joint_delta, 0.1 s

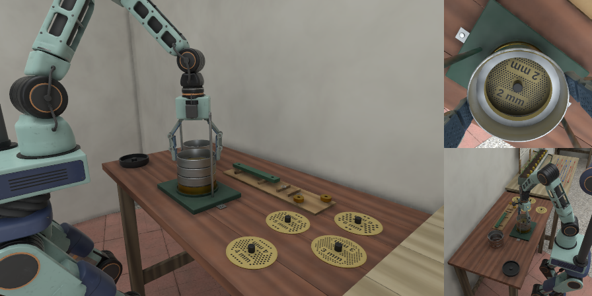R joints -12 24 -44 122 25 43 -99, 389 -175 119, 1 0 -100, 77 -64 0, 119. Torso joints 320. Base. Camera -38 -861 373, 59 76 -27, 79 -61 -2

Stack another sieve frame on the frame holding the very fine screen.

R501501501501501499499519 B500500500
